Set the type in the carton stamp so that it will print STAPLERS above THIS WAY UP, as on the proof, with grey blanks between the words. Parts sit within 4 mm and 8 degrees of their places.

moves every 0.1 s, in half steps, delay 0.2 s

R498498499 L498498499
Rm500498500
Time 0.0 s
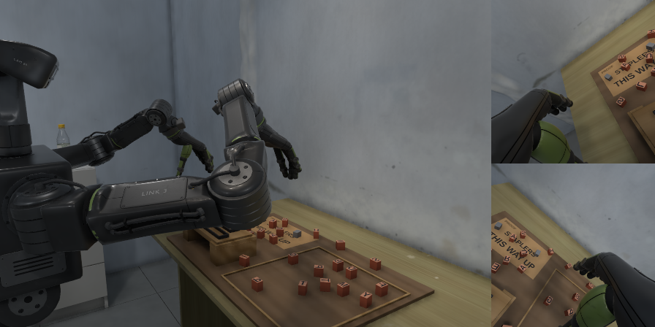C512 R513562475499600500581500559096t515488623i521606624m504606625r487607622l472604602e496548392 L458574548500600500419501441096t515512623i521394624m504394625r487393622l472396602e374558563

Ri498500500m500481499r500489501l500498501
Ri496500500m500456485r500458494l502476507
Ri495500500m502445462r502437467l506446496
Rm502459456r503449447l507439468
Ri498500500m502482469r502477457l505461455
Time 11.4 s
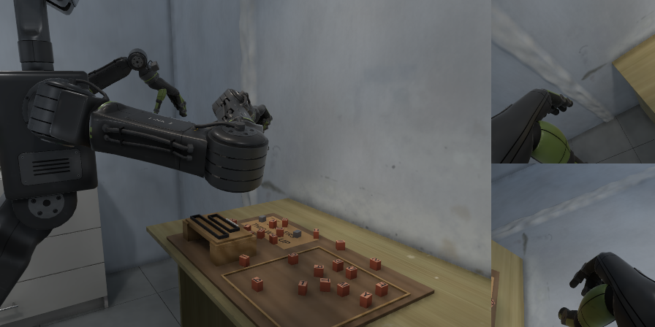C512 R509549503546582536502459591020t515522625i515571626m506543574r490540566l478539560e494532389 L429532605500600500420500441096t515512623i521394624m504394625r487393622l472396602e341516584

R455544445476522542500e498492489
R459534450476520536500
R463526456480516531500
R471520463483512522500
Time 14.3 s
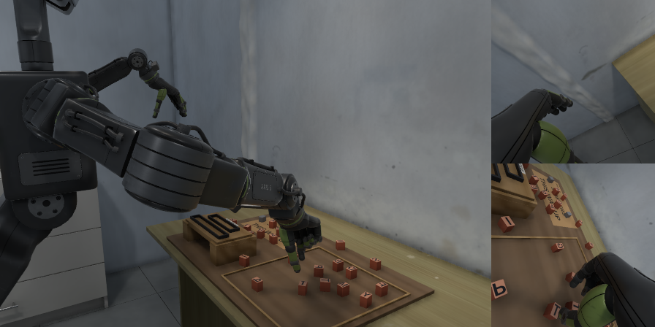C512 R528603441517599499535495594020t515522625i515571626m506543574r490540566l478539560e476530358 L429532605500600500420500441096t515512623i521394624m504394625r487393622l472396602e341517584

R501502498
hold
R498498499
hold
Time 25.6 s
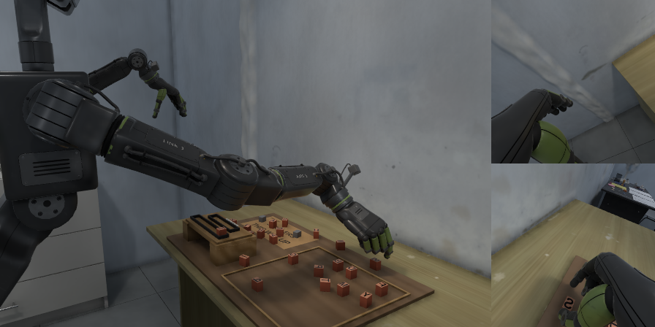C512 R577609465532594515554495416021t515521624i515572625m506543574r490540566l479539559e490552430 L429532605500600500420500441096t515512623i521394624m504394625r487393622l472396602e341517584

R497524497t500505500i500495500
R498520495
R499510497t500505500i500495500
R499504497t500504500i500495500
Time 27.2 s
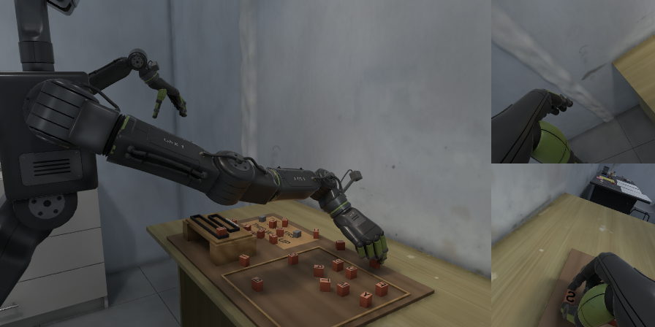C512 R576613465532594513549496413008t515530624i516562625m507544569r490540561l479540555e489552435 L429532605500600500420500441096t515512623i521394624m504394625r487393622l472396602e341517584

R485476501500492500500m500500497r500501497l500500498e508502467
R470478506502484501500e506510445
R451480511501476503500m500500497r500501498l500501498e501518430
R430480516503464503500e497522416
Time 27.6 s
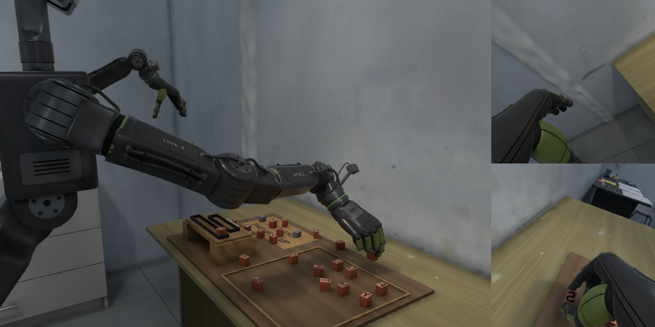C512 R574608466532594515552496415008t515530624i515562625m507544566r490541558l479540553e490552430 L429532605500600500420500441096t515512623i521394624m504394625r487393622l472396602e340517584

R411478522505454504500e494520408
R400478527504448506500m500501499r500501499l500501499
R395480529502444505500
R396478532502444505500
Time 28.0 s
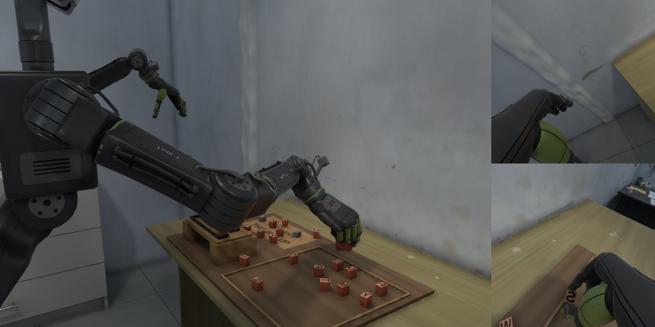C512 R558603471524594525574499433008t515530624i515562625m507544564r490541557l478541551e490556411 L429532605500600500420500441096t515512623i521394624m504394625r487393622l472396602e340516584

R396480532502444507500
R396480532502444507500e495490456
R399480530502446507500e498486465
R400480533502446507500e499488474
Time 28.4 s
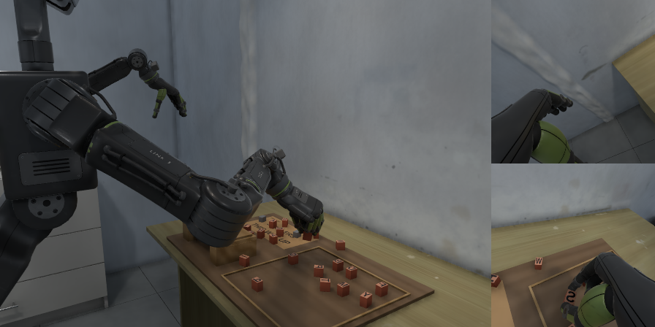C512 R532599479506594534596504474008t515530624i515562625m507545563r490542556l478542551e487557395 L429532605500600500420500441096t515512623i521394624m504394625r487393622l472396602e341517584

R397482534502444507500
R398482532500444506500
R400482533498444506500
R410484530498450506500
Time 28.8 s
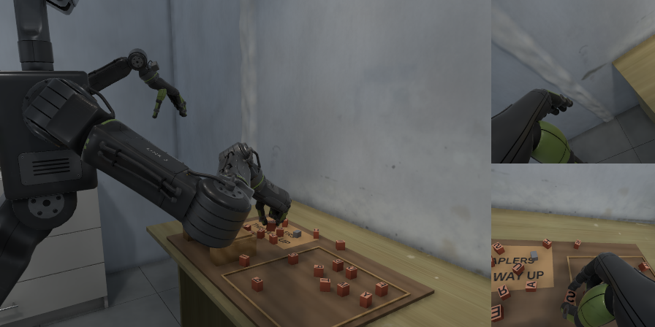C512 R512595486489594533599508510008t515530624i515562625m507545563r490542556l478542551e487555391 L429532605500600500420500441096t515512623i521394624m504394625r487393622l472396602e341516584

R424486525498460506500
R444488518500470504500
R464490510501480503500
R482494504499490502500
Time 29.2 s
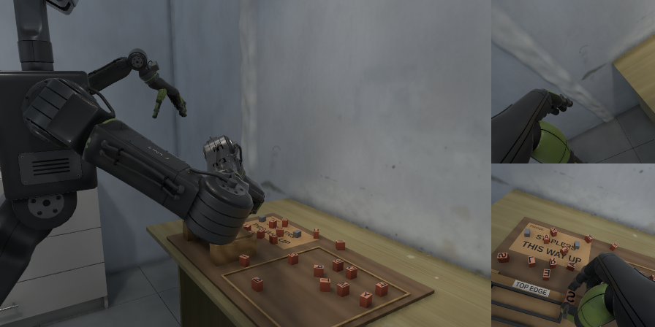C512 R494592492476594525590512542008t515530624i515562625m507545563r490542556l478542551e487554393 L429532605500600500420500441096t515512623i521394624m504394625r487393622l472396602e341516584

R492496499
hold
hold
R501498498
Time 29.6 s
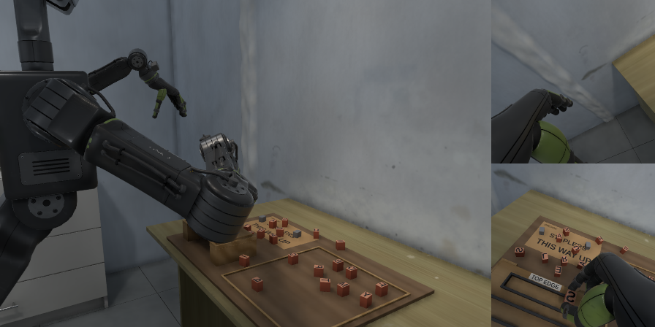C512 R490591494473593523587513548008t515530624i515562625m507545563r490542556l478542551e488554394 L429532605500600500420500441096t515512623i521394624m504394625r487393622l472396602e341516584

hold
hold
R501498498
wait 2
R499510497501500498500
R497520497501500496500
R498520495
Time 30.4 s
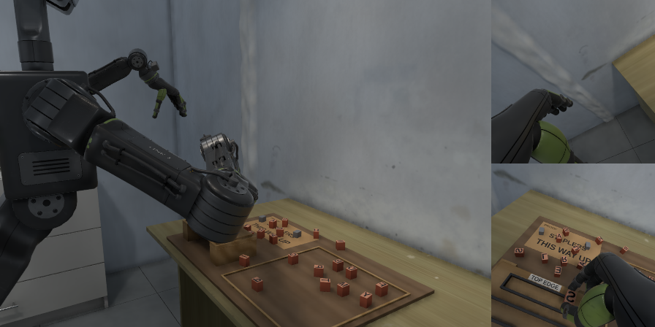C512 R490592494473593524587513548008t515530624i515562625m507545563r490542556l478542551e488555394 L429532605500600500420500441096t515512623i521394624m504394625r487393622l472396602e341516584

R500516496501502498500e499500497
R501510496e501498498
R501504498
R503502499501500498500
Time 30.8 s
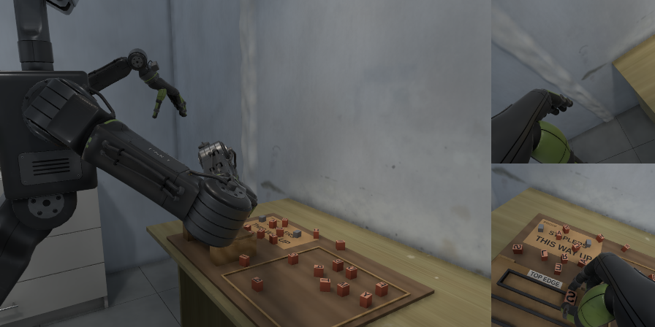C512 R490596493475594524587511547008t515530624i515562625m507545563r490542556l478542551e487555393 L429532605500600500420500441096t515512623i521394624m504394625r487393622l472396602e341516584

R503500499501500496500
R500502496505500491500
R496504492509500486500
R495506492511500483500
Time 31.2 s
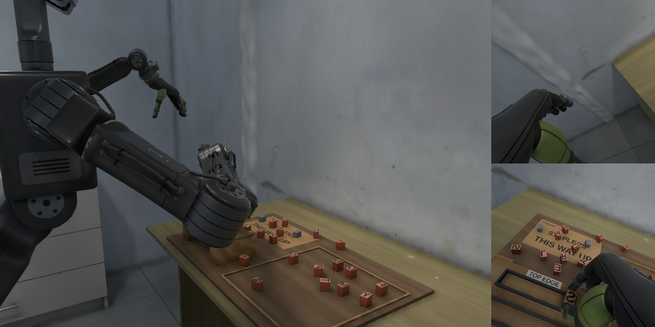C512 R490597494477594525588509547008t515530624i516562625m507545563r490542556l478542551e487556393 L429532605500600500420500440096t515512623i521394624m504394625r487393622l472396602e341517584

R495506492511500483500
R496504494509500488500
hold
hold
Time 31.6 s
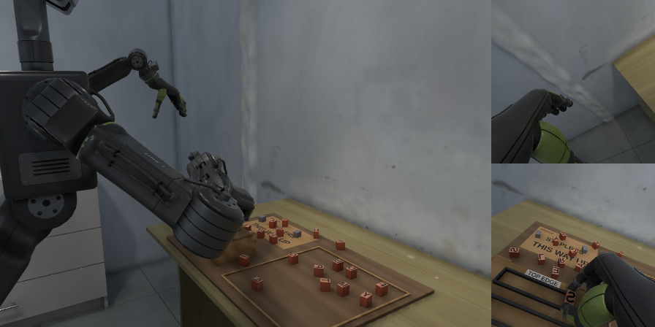C512 R490598493488594532588495548008t516530624i516562625m507545563r490542556l478542551e484558389 L429532605500600500420500441096t515512623i521394624m504394625r487393622l472396602e341517584

R499500497t500507499i501493498r500501500
Rt500502500i500498500
Rt500499500i500501500r500499500
R500496496t500497500i500503500r500499500
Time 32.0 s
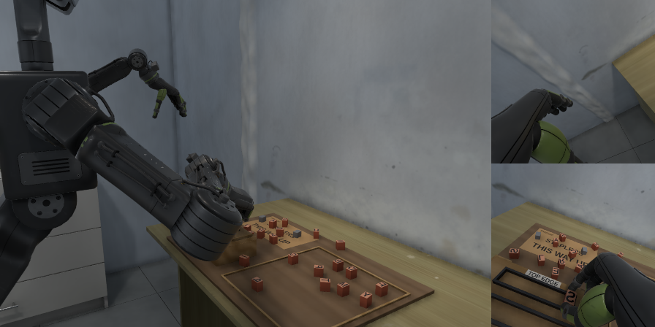C512 R490598493489594533588493548009t516529624i515562625m507545563r490543556l478542550e483559388 L429532605500600500420500441096t515512623i521394624m504394625r487393622l472396602e341517584

R500488496t500495500i500504500
R499480497
R498476499t500499500i500504500m500499503r500499502l500499502
R499476497t500498500i500505500m500499507r500499504l500499503
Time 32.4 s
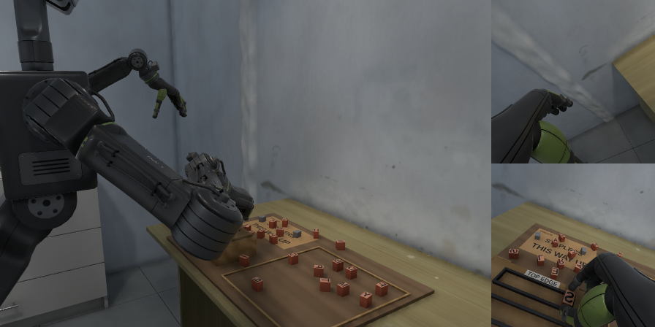C512 R490597492489594533588493548014t515526624i515566626m507545563r490542556l478542550e483559388 L429532605500600500420500441096t515512623i521394624m504394625r487393622l472396602e341517584

R506482489498502499500m500498507l501498506
R518490481496506499500t500498500m499500506r500499506l500499503
R532498467494512498500m499500504
R545504453493518497500r499500504l500500502
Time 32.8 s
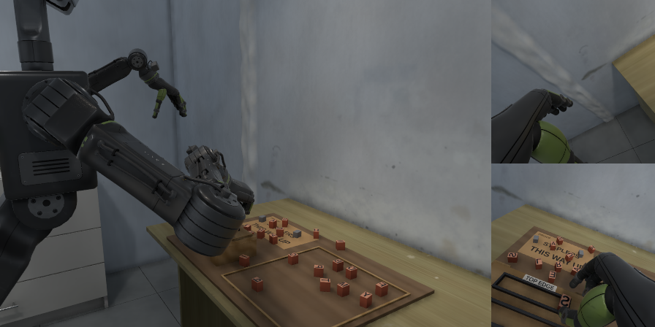C512 R491593491490594532589494546018t515523624i515571626m507543571r491540561l478540555e484556388 L429532605500600500420500441096t515512623i521394624m504394625r487393622l472396602e341517584

R564512437489524496500m500500502r499500502e498476465
R577516424487528495500r500500502e497472463
R584518418484530496500l500500502e496476464
R585522416484532496500r500500501e494480470
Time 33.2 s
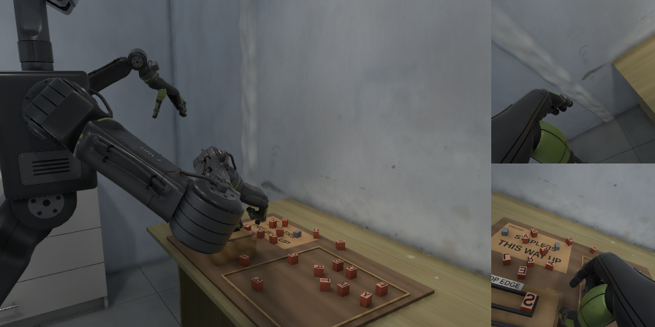C512 R503595480497597526594494533019t515523624i515572626m506543573r490540565l478540557e484553383 L429532605500600500420500441096t515512623i521394624m504394625r487393622l472396602e341516584

R584524418484532496500
R584524418484530498500l501499501
R583524420483530500500
R583524422485530501500
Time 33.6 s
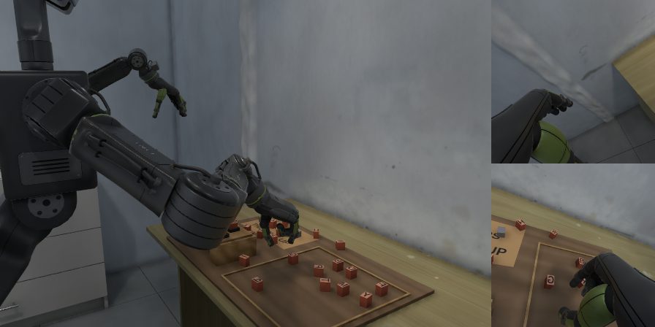C512 R521600461504599514599495511019t515523624i515572626m506543574r490540566l478540559e483549376 L429532605500600500420500441096t515512623i521394624m504394625r487393622l472396602e341516584

R570522432487526500500
R555520446490520498500
R537516465492514499500e506498507
R521510478496508500500
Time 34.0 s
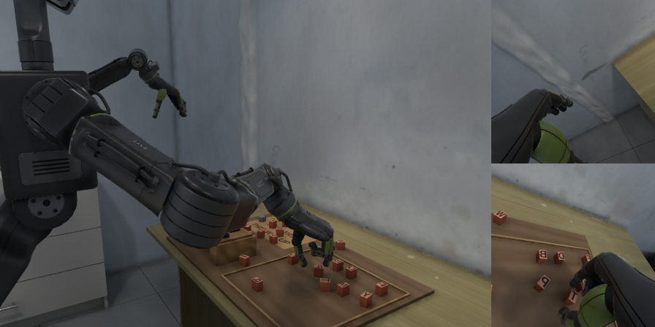C512 R539606444505600502599495489019t515523624i515572626m506543574r490540566l479539559e482548375 L429532605500600500420500441096t515512623i521394624m504394625r487393622l472396602e341516584

R511504489498504499500
hold
hold
hold
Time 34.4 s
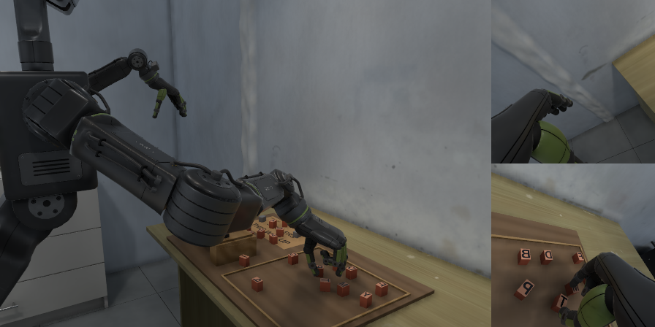C512 R542608441505600499599495486019t515523624i515572626m506543574r490540566l479539559e483547375 L429532605500600500420500441096t515512623i521394624m504394625r487393622l472396602e341517584

hold
hold
R496498499
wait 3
R498510499500502500500
R498522499
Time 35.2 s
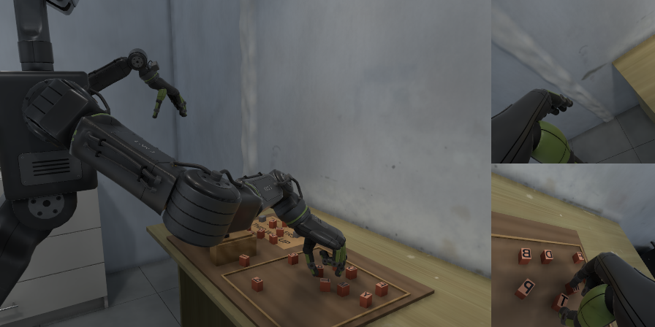C512 R542608441505600499599495486019t515523624i515572626m506543574r490540566l479539559e483548375 L429532605500600500420500441096t515512623i521394624m504394625r487393622l472396602e341517584

R496524499
R497518501t500504500i500494499
R498512499
R498508499t500504500i500495500
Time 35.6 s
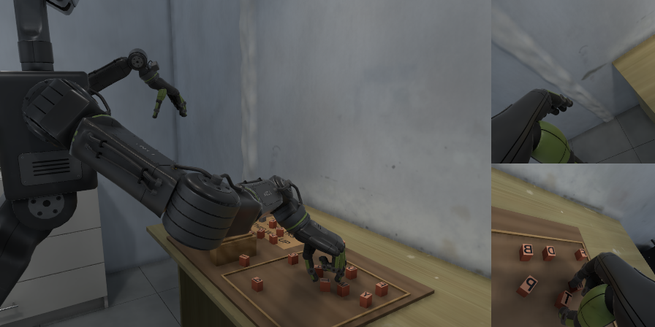C512 R542612441505600499599495485019t515523624i515571626m506543574r490540566l479539559e483550376 L429532605500600500420500441096t515512623i521394624m504394625r487393622l472396602e341517584

Rt500503500i500497500
Rt500503500i500497500
Rt500503500i500496500
Rt500504500i500496500
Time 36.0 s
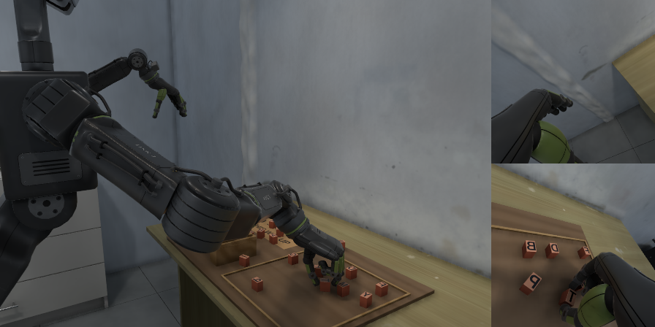C512 R542614441505600499599495485011t516528624i516565625m506543574r490540566l479539559e483550377 L429532605500600500420500441096t515512623i521394624m504394625r487393622l472396602e341517584

Rt499499500i499500500
Rt500503499i500496499r500500499
R499496497t500508498i501492498m500500497r500500497l500500498
R499484497t501510497i502491497l501500497
R498470499t501510497i502491497m500500497r500500497
R493464506500498500500t501510498m500500497r500500497l501501497
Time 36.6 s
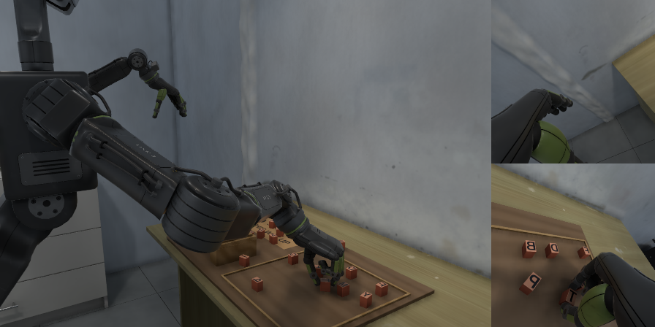C512 R542613441505600499599495485008t515530624i516562625m506543571r490540564l479539558e483550376 L429532605500600500420500441096t515512623i521394624m504394625r487393622l472396602e341517584

R484464515499494502500i501491498m500500497r500500497
R471466527501490503500m500500497r500500497l500500498
R457466541500484504500m500500497r500500497l500500498
R442466557500478506500
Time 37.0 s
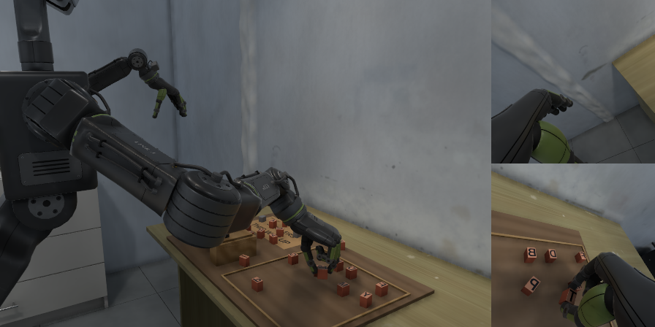C512 R539606443504600499599496488007t515531624i516563625m506543568r490540561l479540555e483548376 L429532605500600500420500441096t515512623i521394624m504394625r487393622l472396602e341517584

R431466570500474506500m500500497r500501497l500501498e514500526
R425468574500474506500e517502534
R423470576500472506500
R423472574499472508500m500501498r500501499l500501499
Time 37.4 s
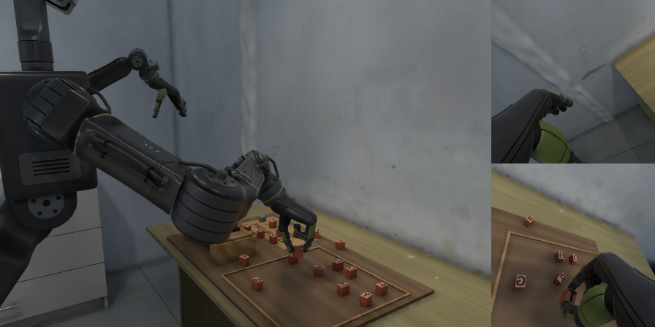C512 R526599457500600500600500505007t515531624i516563625m506543565r490540558l479540553e485548379 L429532605500600500420500441096t515512623i521394624m504394625r487393622l472396602e341516584

R427472575499474508500
R424476576498472506500
R425478574498472506500m500501500r499501499e515508568
R426482573497472507500e514504571
